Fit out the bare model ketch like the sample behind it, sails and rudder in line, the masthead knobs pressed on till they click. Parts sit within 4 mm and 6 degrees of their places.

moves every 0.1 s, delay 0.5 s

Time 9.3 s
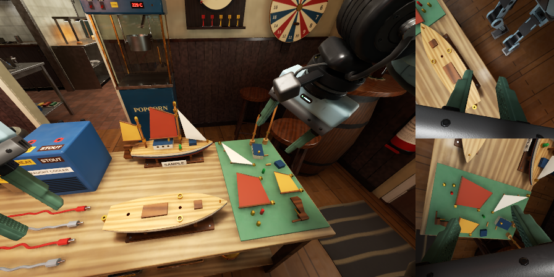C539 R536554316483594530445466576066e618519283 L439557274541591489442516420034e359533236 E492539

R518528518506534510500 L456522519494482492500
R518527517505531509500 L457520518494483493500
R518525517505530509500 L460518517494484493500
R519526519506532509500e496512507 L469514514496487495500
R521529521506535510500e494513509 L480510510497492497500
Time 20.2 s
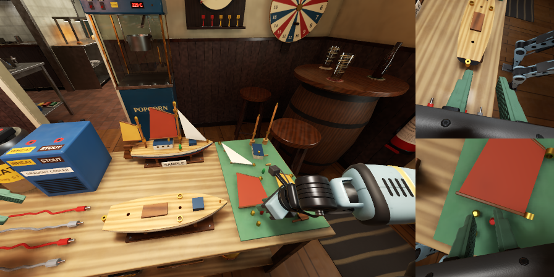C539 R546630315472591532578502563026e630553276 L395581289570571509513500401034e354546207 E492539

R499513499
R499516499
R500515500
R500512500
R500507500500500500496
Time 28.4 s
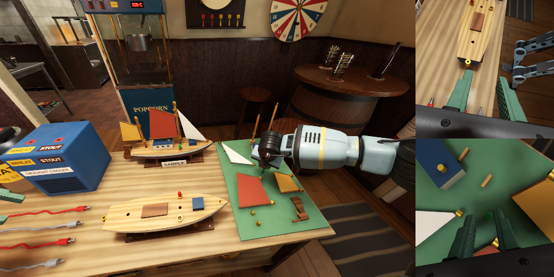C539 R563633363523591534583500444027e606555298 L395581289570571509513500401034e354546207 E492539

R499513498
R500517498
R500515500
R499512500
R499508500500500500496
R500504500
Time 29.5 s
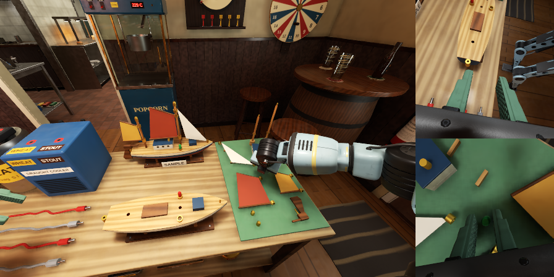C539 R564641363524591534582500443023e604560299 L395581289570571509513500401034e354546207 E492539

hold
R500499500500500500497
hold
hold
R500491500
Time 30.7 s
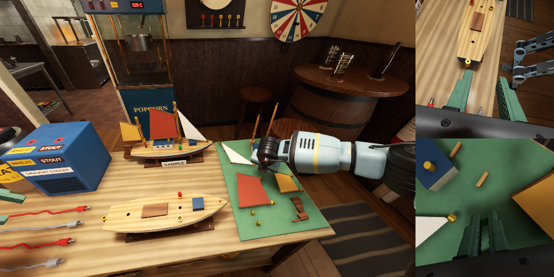C539 R564637363524591534582500443011e605558298 L395581289570571509513500401034e354546207 E492539

R463468477499473500500e502483499
R461471475500472500500e500483500
R458477473500470500500e496487502
R457482472499469500500e493491504
R457488472499469500500e490494506
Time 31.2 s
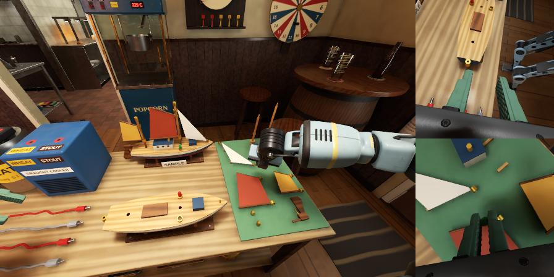C539 R552621355512591540595500470011e609550296 L395581289570571509513500401034e354546207 E492539

R460493473500471500500e491496506
R466496476500475500500
R470500478499478500500
R466503476499475500500
R460504471499470500500e479501511
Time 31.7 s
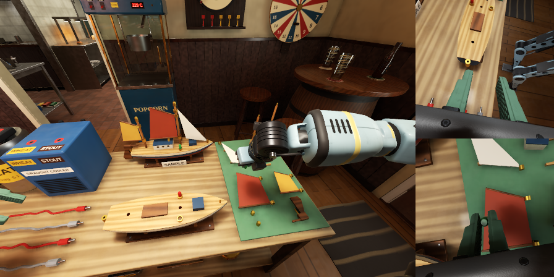C539 R531607341490591540597500524011e609542297 L395581289570571509513500401034e354546207 E492539

R456506468500467500500e476501512
R456508467500466500500e473503512
R456511467500467500500e468506513
R457514467499467500500e466509512
R460515468499469500500e465511510
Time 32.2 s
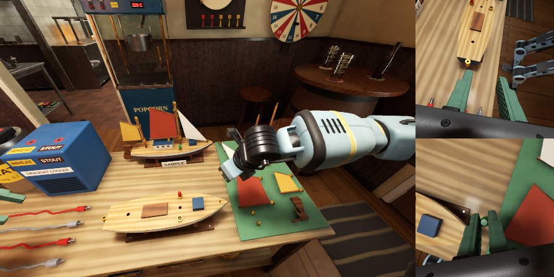C539 R512605328473591530575500567011e602542301 L395581289570571509513500401034e354546207 E492539

R463512472500471501500e466509508
R473513477500478500500
R482507485500485500500
R492503493
R498501498500498500500
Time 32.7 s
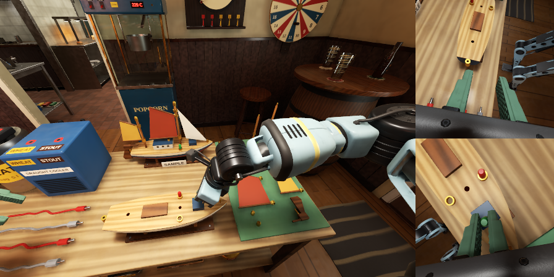C539 R489610310461592508522501598011e586544308 L395581289570571509513500401034e354546207 E492539

hold
hold
R500504501499500501500
R500507501
R500508501500500501500
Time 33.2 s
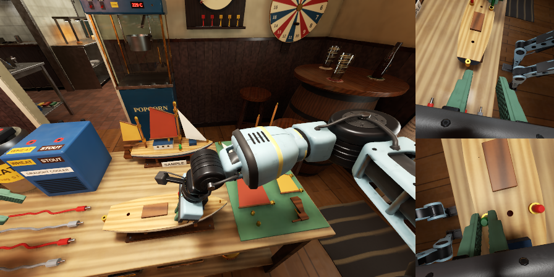C539 R476615300460591494487501599011e573548310 L395581289570571509513500401034e354546207 E492539

R500506500
R500506499
R500505500
hold
hold
hold
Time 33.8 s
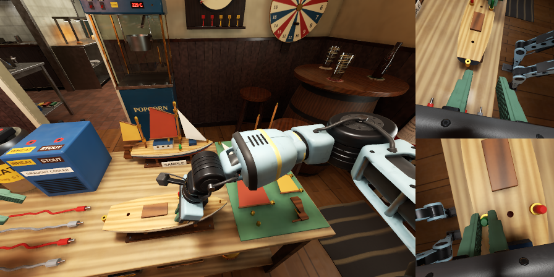C539 R476617300459591493487501599011e573550310 L395581289570571509513500401034e354546207 E492539

R500500500500500500513
hold
hold
hold
R500494500
R500485500
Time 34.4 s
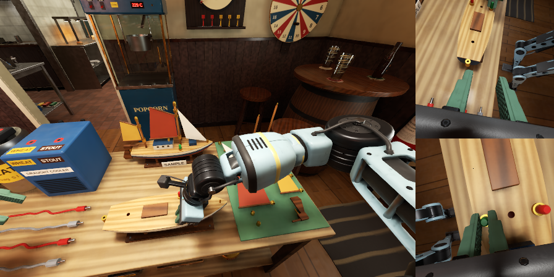C539 R476619300458591493487501599011e573551310 L395581289570571509513500401034e354546207 E492539

R505480505500503500500
R513482514500508500500
R522490526500513501500
R530498536501518501500e532495493
R536504541501522501540e534497491
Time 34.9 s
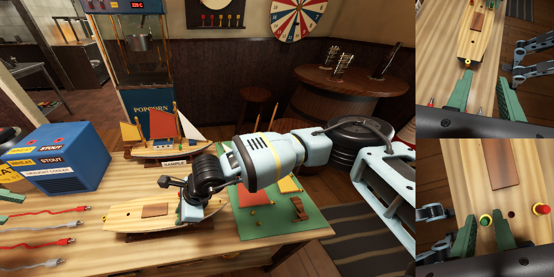C539 R476619300458591493487501599024e573551310 L395581289570571509513500401034e354546207 E492539

R538505542501523501540e532499490
R538506543501523501540
R538505543501523500531
R538506543501523500500
R538506543501522501500
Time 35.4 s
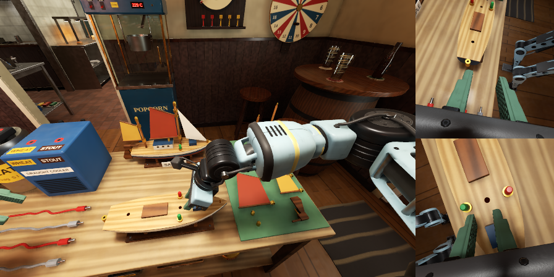C539 R485612310457590502505501600024e583546308 L395581289570571509513500401034e354546207 E492539

R539506542501522501500e517502491
R539506542501523501500e513500493
R538506542501523500500
R539507541501523500500
R539507542502522501500
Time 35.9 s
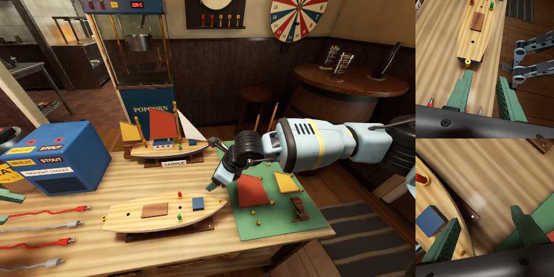C539 R505615333461590521546499589072e598547303 L395581289570571509513500401034e354546207 E492539

R539509541502522501500
R539510540501522501500e498504501
R539510541501522500500
R539512541501522500500
R538514539501522501500
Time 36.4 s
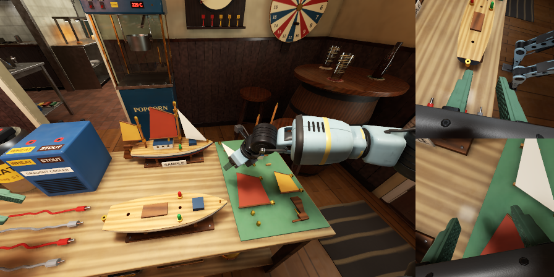C539 R525618356472589536579499562072e605549299 L395581289570571509513500401034e354546207 E492539

R537514538502522501500
R535513537502521500500
R530511531501518500500
R522509522501513500500
R512505513501507500500
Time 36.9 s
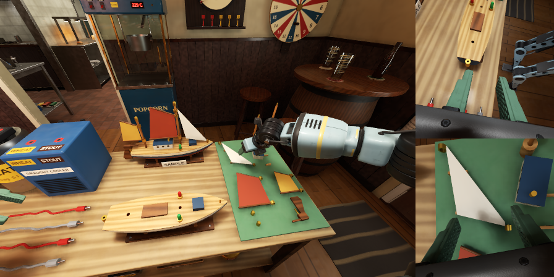C539 R546624378488588546597500525072e604553300 L395581289570571509513500401034e354546207 E492539

R504502505
hold
R500500500500500500500
hold
hold
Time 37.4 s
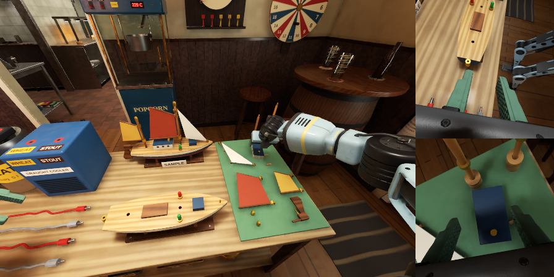C539 R564630396504587549600501490072e594559304 L395581289570571509513500401034e354546207 E492539

R500508499
R500516499
R500521500
R499520500
R500515500
R500510500500500500496
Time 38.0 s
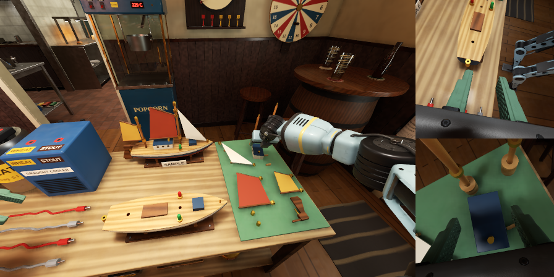C539 R565631397505587549599501488072e593559304 L395581289570571509513500401034e354546207 E492539

R500505500
R500503500500500500496
hold
R500500500500500500496
hold
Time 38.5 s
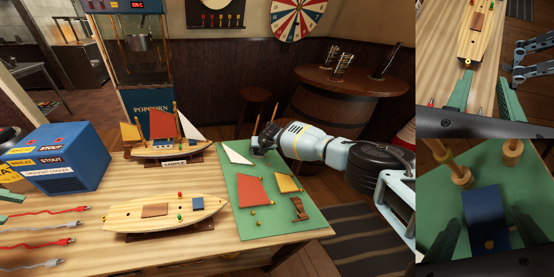C539 R565640397505587549599501488072e590564304 L395581289570571509513500401034e354546207 E492539

R500500500500500500496
hold
R500500500500500500496
hold
R500500500500500500496
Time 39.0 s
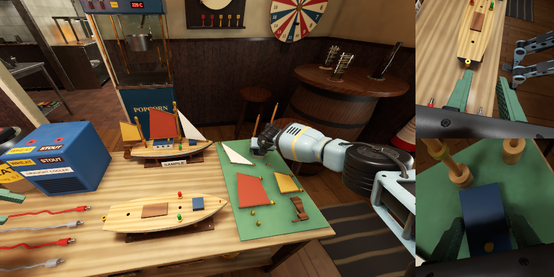C539 R565642397505587549599501488060e589565304 L395581289570571509513500401034e354546207 E492539

R500499500
R500491499500500500496
R500481499e508485500
R496475495500498500505
R490473488500496500500
R483471480500493500500
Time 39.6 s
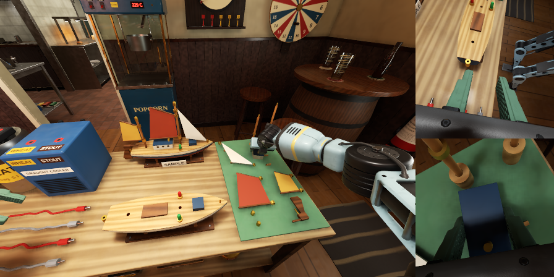C539 R565641397505587549599501488051e589565304 L395581289570571509513500401034e354546207 E492539

R478468473500490500500
R475466469499488500500
R473465468499488500500
R472465468499488500500
R473465467500488500500
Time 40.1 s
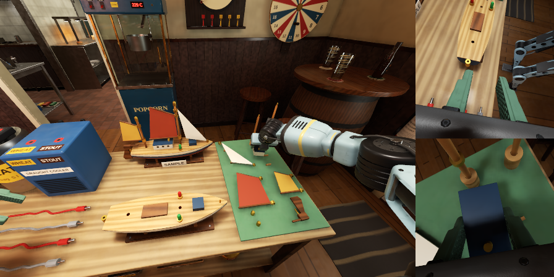C539 R563632394504587549600500491051e595559303 L395581289570571509513500401034e354546207 E492539

R473465467500488500500e511481493
R472466467499487501500e507481495
R470468466499486500500
R467471466499486500500
R464475465499485500500
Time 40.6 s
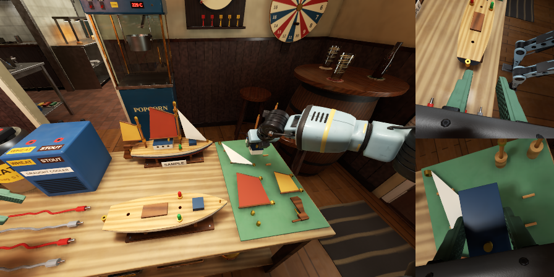C539 R549614378494587549599500512051e606548299 L395581289570571509513500401034e354546207 E492539

R463479464500483500500
R461483464500482500500e492490504
R460487464499481500500e489491506
R460492466499482501500e487492507
R463496469500483501500e485496508
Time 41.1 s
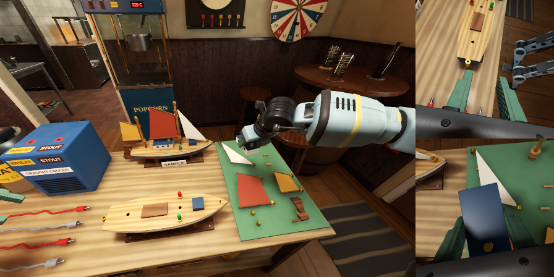C539 R534596360482587546594500535051e610540296 L395581289570571509513500401034e354546207 E492539

R468498474500485500500
R471500477500486500500
R466503475500484500500
R459507470499480500500
R455512469499478500500e470504513
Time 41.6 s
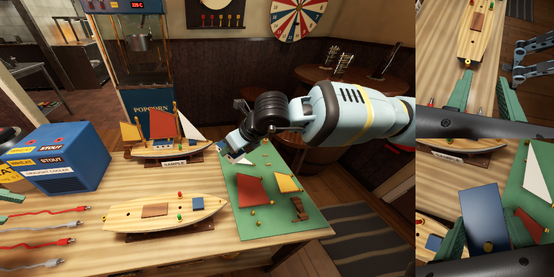C539 R514588341468587537577501564051e605535298 L395581289570571509513500401034e354546207 E492539

R454516472500478501500
R455520475500478501500
R456525477500478500500
R457528480500479500500
R459531482500480501500
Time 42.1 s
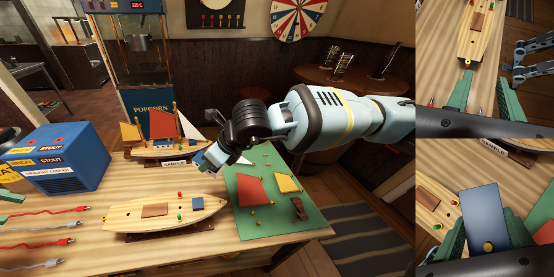C539 R495589326459587526554501584051e594536304 L395581289570571509513500401034e354546207 E492539

R462532485500481501500e463521504
R466531488500482500500
R473524491500486500500
R482515494500491501500
R492507497500496500500
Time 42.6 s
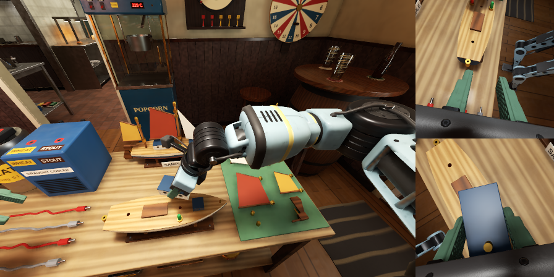C539 R471601313452587507516501599051e574544310 L395581290570571509513500401034e354546207 E492539

R498502499500499500500
hold
R501500500
hold
R500504501
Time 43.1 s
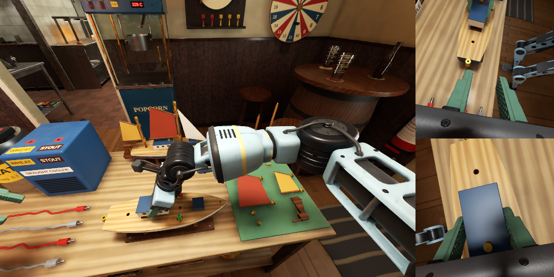C539 R455614306451587492487502599051e558553310 L395581289570571509513500401034e354546207 E492539

R500507501500500501500
R500508500
R500506500
R500505500
R500505500
hold
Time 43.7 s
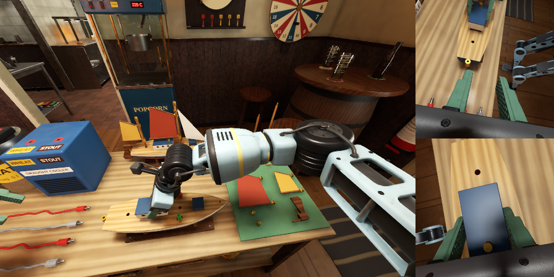C539 R454616306451587492486502599051e557554310 L395581289570571509513500401034e354546207 E492539

R500501500
hold
hold
R500500500500500500513
hold
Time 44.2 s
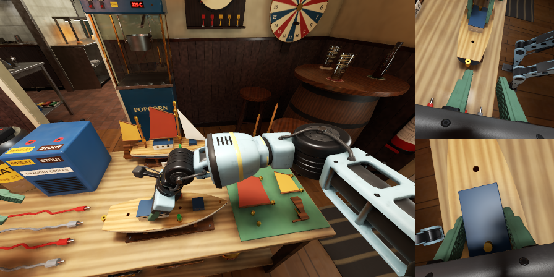C539 R455619306450586492486501599051e557556310 L395581289570571509513500401034e354546207 E492539

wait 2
R500494500
R500484500
R505477500501498500500
R515477500501494499500
R529482500502490498500
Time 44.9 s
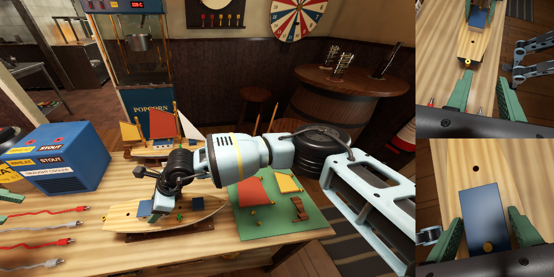C539 R455619306450586492486501599064e557556310 L395581289570571509513500401034e354546207 E492539

R544492500504484496500
R555499500505480496518e541493497
R558501500506479496500e545493494
R559501500506479496500e544495491
R559502500505478495500e543496489
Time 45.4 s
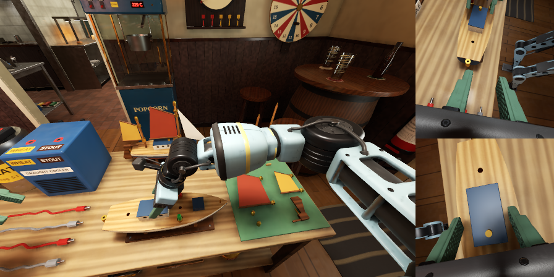C539 R459610306451587490481500598064e561552311 L395581289570571509513500401034e354546207 E492539

R559501501505478495500e542496487
R560501501505478495500e542496484
R560501501505478495500e540495482
R559501501506478496500e538495480
R559504501506479496500e539497477
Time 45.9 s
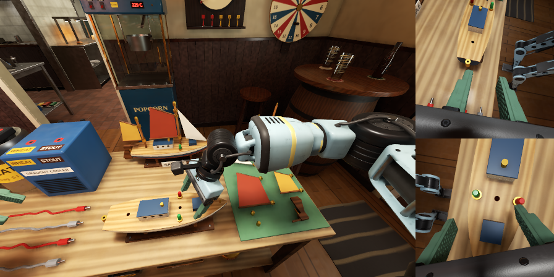C539 R488609307462591484447492584082e583549309 L395581289570571509513500401034e354546207 E492539

R559505501505479495500
R559509502505479495500
R557513502506479495500
R556517502506480496500
R554521502505480496500e527502472
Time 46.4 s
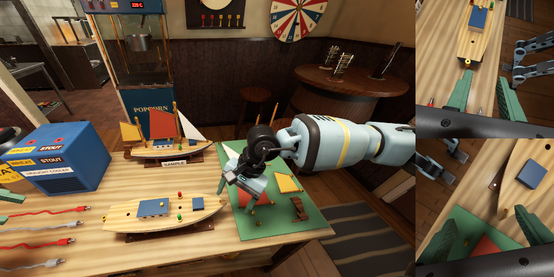C539 R519609307475595482418489556082e605546299 L395581289570571509513500401034e354546207 E492539

R553526502505481496500
R551529502505482496500
R549531501505483496500
R546530502505483496500
R539526502504485497500
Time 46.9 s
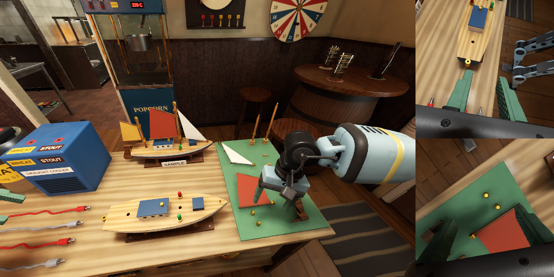C539 R550616308488598485402491520082e623548285 L395581289570571509513500401034e354546207 E492539

R527518501503490498500
R516511501501494498500
hold
hold
R500500500
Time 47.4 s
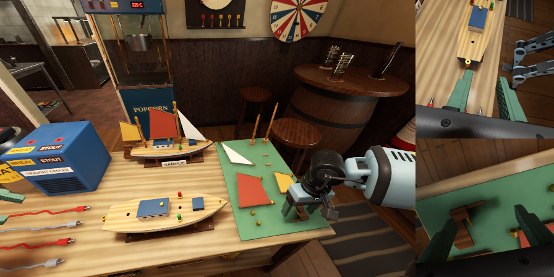C539 R576632309498600492401497487082e634551270 L395581289570571509513500401034e354546207 E492539

hold
R500503500
R499509500501500500500
R499513500
R500515500
R500513500
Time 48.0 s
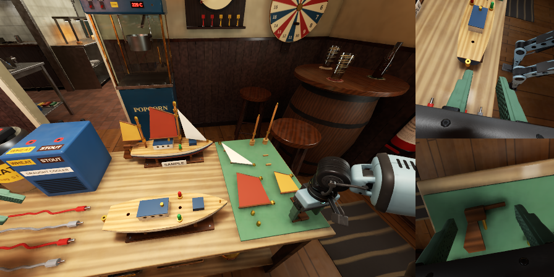C539 R582636309500600494402499479082e636552267 L395581289570571509513500401034e354546207 E492539

R500509499
R500505500500500500495
R500503500
R500501500500500500495
R500500500500500500495
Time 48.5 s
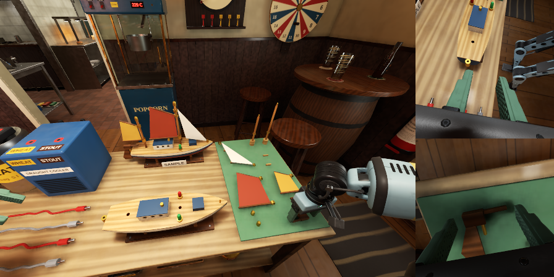C539 R582640309501600495402499479082e635553268 L395581289570571509513500401034e354546207 E492539

R500500500500500500495
R500500500500500500495
R500500500500500500495e500497501
R500500500500500500495e500497501
Re500499500
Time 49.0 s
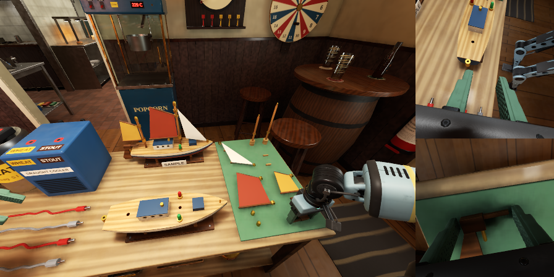C539 R582643309501600495402499479074e635554269 L395581289570571509513500401034e354546207 E492539

R500500500500500500495
R500500500500500500495
R500500500500500500504
R500495500 L505501503503502500500
R499485500500501500500 L513501508507505499500
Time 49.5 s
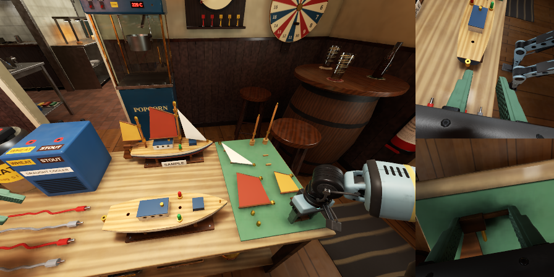C539 R582643309501600495402499479065e635554269 L395581289570571509513500401034e354546207 E492539

R493478502500505501500 L523503514512508498500
R483477504499511502500 L533505520518512497500
R469478507497518503500 L540506524522516496500
R456479510496526504500e483496527 L543506526524517495500
R449479512496531504500e479495531 L544506527525517495500
